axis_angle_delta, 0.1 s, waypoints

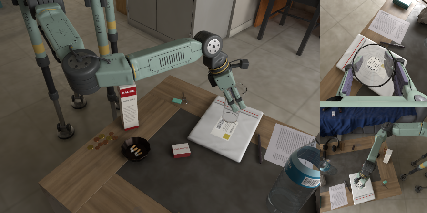R 408 655 142, 1 52 -85, 100 -1 0, 59. Camera 1093 398 719, -74 -1 -67, -2 100 1

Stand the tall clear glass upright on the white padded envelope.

position: 0.0 0.0 -2.5; rotation: -0.27 0.19 -0.94 0.6; gripper: 5.0
